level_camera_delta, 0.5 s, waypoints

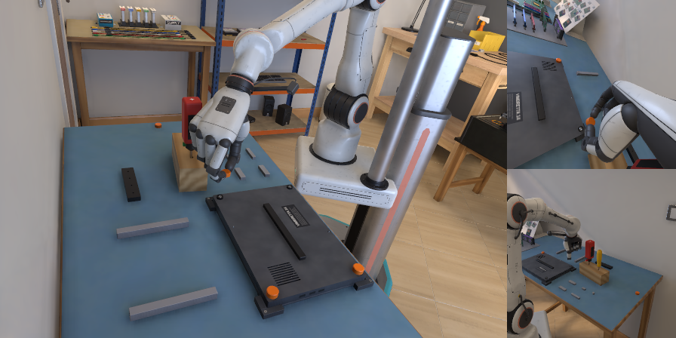R -10 455 697, 1 100 0, -41 1 -91, 6, tips 24 47 154, 25 85 156, 9 63 91, -14 60 82, -31 58 74. Base. Camera 1345, 7 52 85, 99 -13 0

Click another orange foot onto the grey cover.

R492551499500501501494t501503499i500498500m500500500r500500500l501499501 B500500500
